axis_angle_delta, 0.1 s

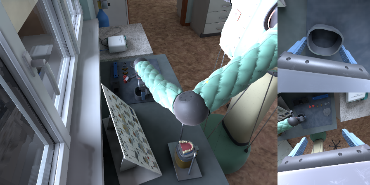R 633 -335 609, 0 0 -100, 0 -100 0, 110. L 659 -41 38, 0 0 -100, -6 -100 0, 99. Camera 792 831 882, -9 -72 -69, -99 17 -4

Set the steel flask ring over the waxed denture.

right position: 0.0 0.0 0.0
left position: 0.0 0.0 0.0; rotation: 0.28 -0.96 0.01 0.5; gripper: 5.9
